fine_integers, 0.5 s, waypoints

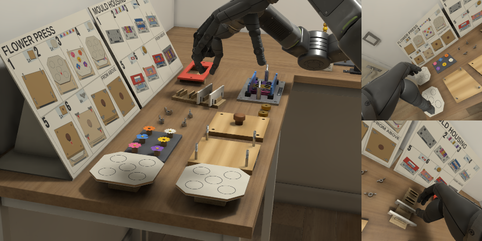R 636 -143 894, 0 0 -100, 98 -20 0, 14, tips 15 32 124, 23 61 125, 7 61 125, -10 40 66, -21 39 59. L 499 308 1058, 0 0 -100, -100 0 0, 96, tips 15 12 123, 21 -106 124, 4 -106 125, -13 -107 122, -28 -104 102. Base. Camera 333 1354 1340, 23 -90 -37, -97 -25 3
63568,-14318,89383,24354,19822,34,1375,1491,3229,12392,2327,6082,12491,676,6128,12493,-988,4048,6611,-2143,3907,5946,49930,30771,105816,22211,-22194,-17,9600,1505,1197,12309,2108,-10567,12423,400,-10621,12529,-1253,-10688,12155,-2814,-10439,10221,0,0,0

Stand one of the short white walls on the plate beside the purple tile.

63399,-13744,87174,24350,19815,18,1341,1503,3312,12392,2325,6087,12490,679,6133,12490,-990,4052,6627,-2119,3908,5947,49934,30767,105808,22203,-22183,-2,9600,1505,1197,12309,2108,-10567,12423,400,-10621,12529,-1253,-10688,12155,-2815,-10439,10221,-1,1,-1
